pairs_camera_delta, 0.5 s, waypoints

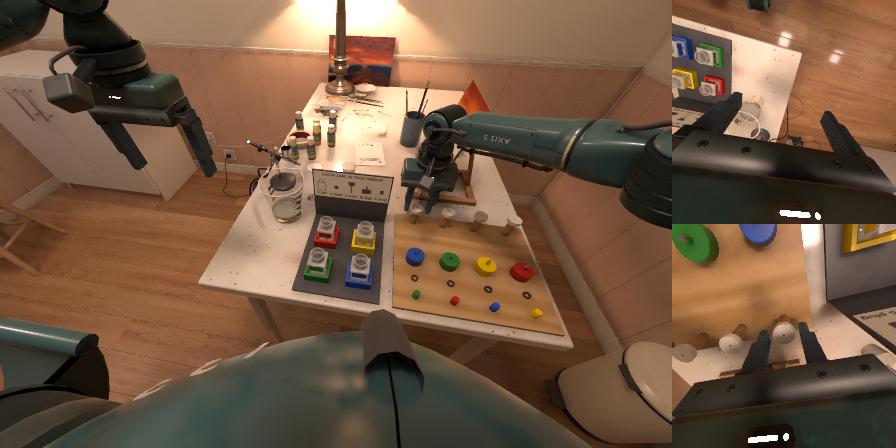R 202 -43 616, 0 67 74, -98 -13 12, 40. L -252 -93 384, 0 67 74, -99 -12 11, 110. Base. Camera 492, 0 -67 -74

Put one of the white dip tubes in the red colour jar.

R: position x=+0 y=-1 z=-1 grip=-16 | base forward=+0 left=+0 turn_left=+0.0
